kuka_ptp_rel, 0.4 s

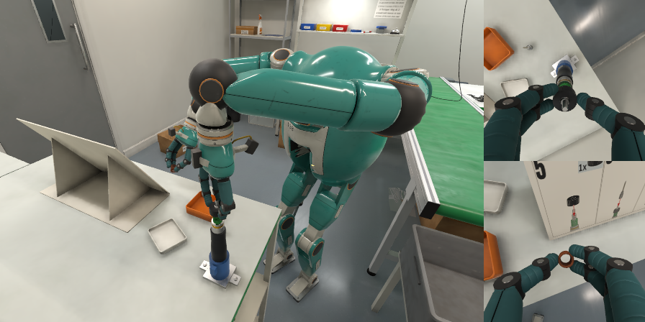R joints 73 62 -70 110 49 -66 148, 558 -197 89, 55 5 -84, 23 -97 9, 12, tips 0 -15 145, 12 14 146, -12 14 146. L joints 99 45 -69 59 -88 97 116, 604 196 229, 1 0 -100, 15 99 0, 25, tips 0 24 145, 12 -16 147, -12 -20 147. Torso joints 472. Base. Camera 772 503 551, -50 -68 -53, -82 58 2

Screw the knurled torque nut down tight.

R: PTP_REL {A1 -0.05, A2 0.08, A3 0.01, A4 0.02, A5 0.01, A6 0.09, A7 -0.03}
R: GRIP(0.0)
L: PTP_REL {A1 -0.12, A2 -0.15, A3 0.32, A4 -0.05, A5 -0.22, A6 0.20, A7 -44.65}
L: GRIP(6.7)
L: SET_thumb({thumb_x 0.0, thumb_y -9.3, thumb_z -2.1})
L: SET_index({index_x 0.0, index_y 5.3, index_z -1.9})
L: SET_middle({middle_x 0.0, middle_y 6.2, middle_z -2.2})
